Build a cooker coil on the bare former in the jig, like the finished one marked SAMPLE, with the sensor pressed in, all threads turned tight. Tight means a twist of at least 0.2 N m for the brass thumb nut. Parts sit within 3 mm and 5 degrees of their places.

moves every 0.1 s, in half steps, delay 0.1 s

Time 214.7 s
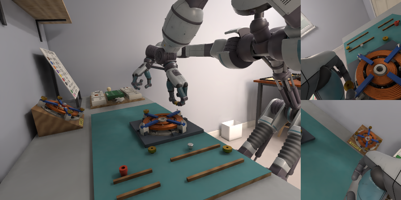C514 R487548514500600499412499453017t524532633i526585635m509555592e575494623 L530556435500600500456500590010t524464633i526424635m509444578e575425403

hold
hold
hold
hold
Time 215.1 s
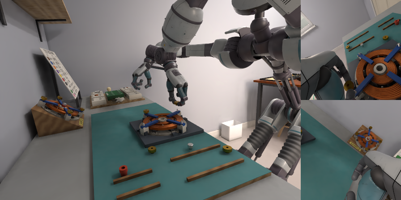C514 R487548514500600499412499453017t524532633i526585635m509555592e575494623 L530556436500600500456500590010t524464633i526424635m509444578e575425402

L500508502498498502500e503492530
L499516504497496505500e504488558
L499518506e502492550
L499514504e498500525
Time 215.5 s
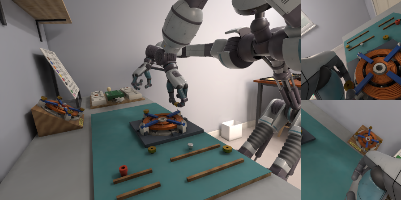C514 R487548514500600499412499453017t524532633i526585635m509555592e575494623 L529558436498600499455500589010t524464633i526424635m509444578e576423410

L500512498
L499510496
L500508498
hold
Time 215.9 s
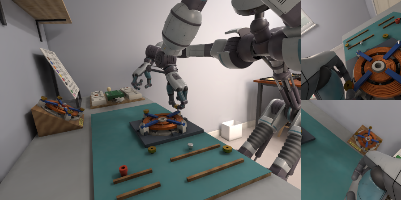C514 R487548514500600499412499453017t524532633i526585635m509555592e575494623 L529561436498600499455500589010t524464633i526424635m509444578e575424411

hold
hold
hold
hold
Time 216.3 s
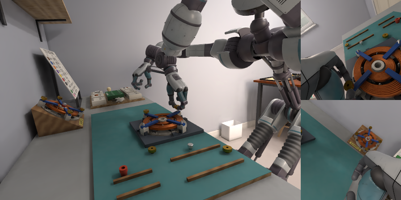C514 R487548514500600499412499453017t524532633i526585635m509555592e575494623 L529561436498600499455500589010t524464633i526424635m509444578e575424411

L500506502t500491497i501508497
L502510502500504500500
L502510500500524500500e494510479
L502508500500550500500t501491497e489524435
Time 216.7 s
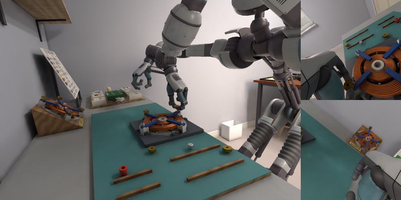C514 R487548514500600499412499453017t524532633i526585635m509555592e575494623 L529561436498600499457500590009t524463633i526424635m509444578e574425410

L502506498500578498500e485544385
L501506496502596500500e487568348
L500504498502608502500e493594323
L498502498503614504500e509600324
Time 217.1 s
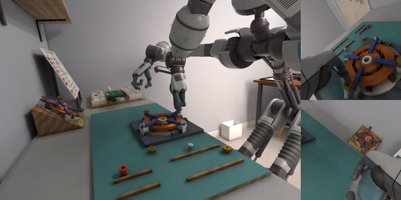C514 R487548514500600499412499453017t524532633i526585635m509555592e575494623 L530562436499600500514500599009t524463633i526423635m509444578e572438381

L498500498503616504500
L500500500503620504500
L498496502503622504500e576504384
L498496500504622501500e588508382
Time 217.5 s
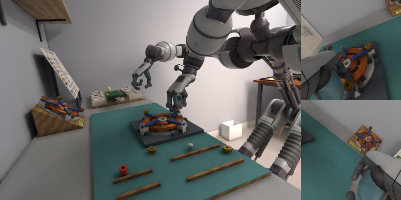C514 R487548514500600499412499453017t524532633i526585635m509555592e575494623 L529563435499600501583500556009t524463633i526423635m509444578e581445355

L500496500504618501500e588510394
L500496500504610501500e578504418
L500496502504596501500
L500496502504564501500
